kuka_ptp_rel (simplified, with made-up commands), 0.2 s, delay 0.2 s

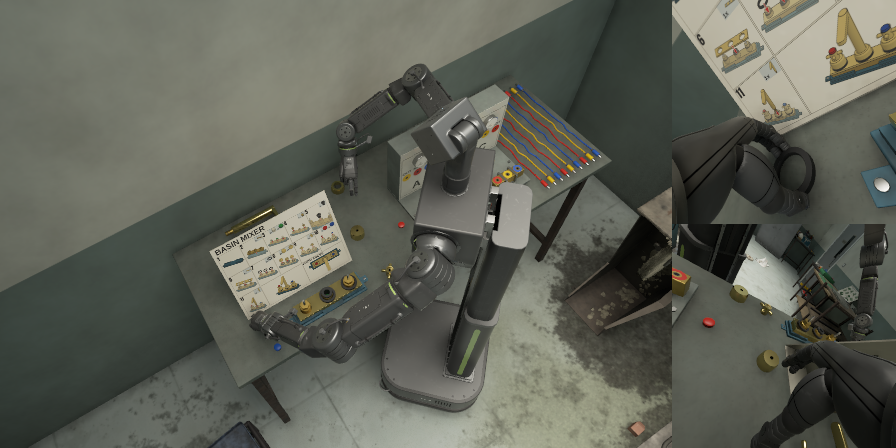R joints 68 65 -101 93 121 -56 -97, 404 -275 140, 0 0 -100, -27 96 0, 81, tips 12 -7 104, 20 86 105, 5 86 105, -9 34 55, -18 33 50. L joints 53 39 -95 57 82 -14 -3, 578 272 12, 0 0 -100, -92 40 0, 49, tips 13 -8 104, 20 -69 105, 5 -69 105, -8 -34 51, -18 -33 46. Torso joints 921. Base. Camera 57 791 1692, 20 -49 -85, -96 -26 -8

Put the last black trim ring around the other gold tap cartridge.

R: PTP_REL {A1 0.00, A2 0.08, A3 -0.01, A4 0.13, A5 -0.05, A6 0.05, A7 0.04}
R: GRIP(80.3)
L: PTP_REL {A1 1.32, A2 3.62, A3 0.49, A4 7.39, A5 -11.84, A6 -2.42, A7 12.18}
L: GRIP(34.3)
L: SET_thumb({thumb_x 1.0, thumb_y 0.0, thumb_z -0.1})
L: SET_ring({ring_x 0.1, ring_y -0.9, ring_z -1.6})
L: SET_little({little_x -0.4, little_y -1.1, little_z -1.6})
